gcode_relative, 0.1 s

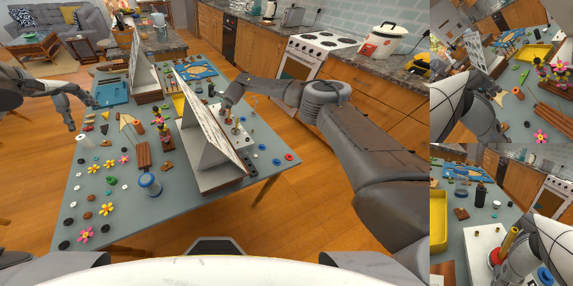R 829 -44 57, 11 29 -95, 94 -34 0, 22, tips 15 24 122, 17 75 124, 7 48 73, -11 45 65. L 514 437 282, 0 0 -100, -100 0 0, 104, tips 9 10 133, 25 -112 135, 7 -113 135, -11 -113 131. Base. Head 0 50. Camera 133 2 594, 64 0 -77, 0 -100 0

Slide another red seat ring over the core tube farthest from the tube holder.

T1 G91 G1 X-0.7 Y0.1 Z9.5 A0.0 B0.0 C0.0 S23.8
T1 M100 (thumb) -0.2 -2.1 0.1
T1 M100 (index) -0.1 1.2 0.2
